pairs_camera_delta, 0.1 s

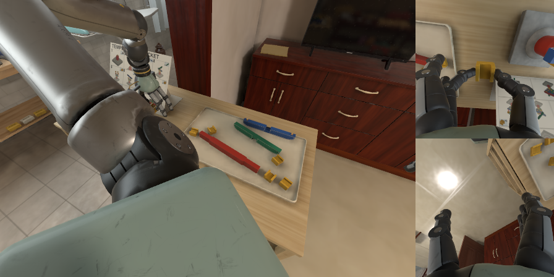R 493 103 318, 0 67 74, -42 -67 61, 126, tips 0 -75 145, 23 74 147, 0 74 147, -23 74 147. L -237 -141 720, 0 67 74, -90 -32 30, 28, tips 0 24 144, 23 -78 145, 0 -22 146, -23 -78 145. Base. Head 65 48. Camera 600, 0 -67 -75

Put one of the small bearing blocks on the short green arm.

R: position x=+0 y=+0 z=+0 | L: position x=-39 y=-36 z=-3 rotation rx=+0.0 ry=+0.2 rz=+0.3 grip=-15 thumb thumb_x=+0 thumb_y=-18 thumb_z=-6 index index_x=+0 index_y=+0 index_z=+0 middle middle_x=+0 middle_y=+28 middle_z=-12 ring ring_x=+0 ring_y=-1 ring_z=+0 | base forward=+0 left=+0 turn_left=+0.0
